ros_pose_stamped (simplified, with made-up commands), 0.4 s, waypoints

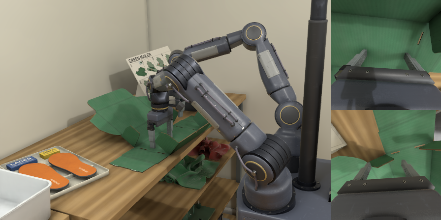R 547 -187 76, 15 -2 -99, -93 33 -15, 89. L 509 -9 15, 0 0 -100, 10 99 0, 110. Base. Camera -160 1219 578, 44 -84 -30, -89 -45 -4
right_pose: {position: {x: 0.5473, y: -0.1875, z: 0.0760}, orientation: {x: -0.576, y: 0.814, z: -0.050, w: 0.057}}
right_gripper: {position: 0.0894}
left_pose: {position: {x: 0.5087, y: -0.0091, z: 0.0149}, orientation: {x: 0.050, y: 0.999, z: 0.000, w: 0.001}}
left_gripper: {position: 0.1096}
base: {forward: 0.0000, left: 0.0000, turn_left: 0.000}

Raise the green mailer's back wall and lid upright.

right_pose: {position: {x: 0.4905, y: -0.1816, z: 0.0773}, orientation: {x: -0.576, y: 0.815, z: -0.047, w: 0.053}}
right_gripper: {position: 0.0885}
left_pose: {position: {x: 0.5096, y: -0.0072, z: 0.0021}, orientation: {x: 0.049, y: 0.999, z: 0.002, w: 0.000}}
left_gripper: {position: 0.1100}
base: {forward: -0.0002, left: -0.0001, turn_left: 0.000}
